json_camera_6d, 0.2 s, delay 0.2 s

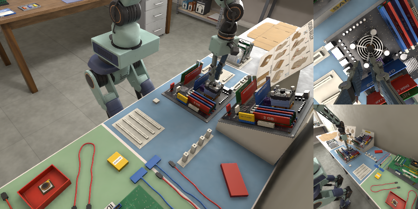R 256 -126 926, -5 73 68, -88 30 -38, 18. Base. Camera 630, 5 -73 -69
{"arm": {"position": [0.256, -0.126, 0.926], "rotation": [0.478, 0.617, -0.625, -0.877, 0.298, -0.376], "gripper": 0.018}, "base": [0.000, 0.000, 0.000]}

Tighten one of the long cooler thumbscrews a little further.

{"arm": {"position": [0.255, -0.123, 0.929], "rotation": [0.899, 0.324, -0.295, -0.436, 0.600, -0.670], "gripper": 0.018}, "base": [0.000, 0.000, 0.000]}
